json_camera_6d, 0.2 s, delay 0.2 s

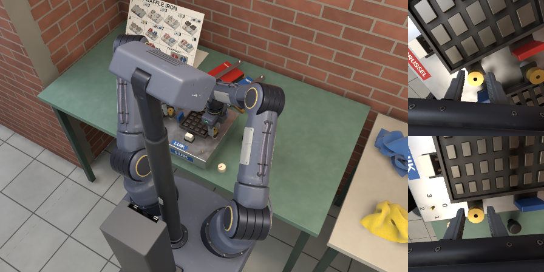R 42 -26 1484, 1 61 79, 56 -66 50, 36. L -140 -109 1551, 1 61 79, 90 -36 26, 36. Base. Camera 2096, -1 -61 -79
{"right": {"position": [0.042, -0.026, 1.484], "rotation": [-0.830, -0.434, 0.350, 0.557, -0.661, 0.503], "gripper": 0.036}, "left": {"position": [-0.140, -0.109, 1.551], "rotation": [-0.445, -0.706, 0.551, 0.896, -0.357, 0.265], "gripper": 0.036}, "base": [0.000, 0.000, 0.000]}

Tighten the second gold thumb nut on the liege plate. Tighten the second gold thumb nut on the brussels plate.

{"right": {"position": [0.041, -0.026, 1.484], "rotation": [-0.939, 0.279, -0.202, -0.344, -0.737, 0.582], "gripper": 0.036}, "left": {"position": [-0.141, -0.109, 1.550], "rotation": [-0.984, -0.135, 0.114, 0.177, -0.780, 0.600], "gripper": 0.036}, "base": [0.000, 0.000, 0.000]}
